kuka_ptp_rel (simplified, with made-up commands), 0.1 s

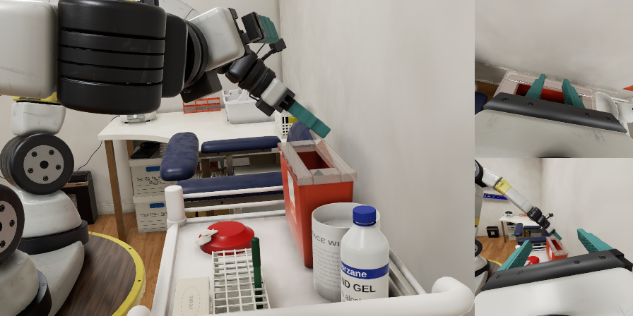R joints -69 -40 -80 110 41 70 62, 464 -220 1306, 32 94 -7, 90 -29 33, 110. L joints 33 9 38 121 99 -14 73, 661 173 1115, 75 0 -67, 0 -100 0, 42. Camera 448 -827 1341, 4 96 -27, 100 -6 -7

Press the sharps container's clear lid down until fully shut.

L: PTP_REL {A1 -0.20, A2 -0.82, A3 -0.56, A4 1.94, A5 -5.72, A6 0.59, A7 6.07}
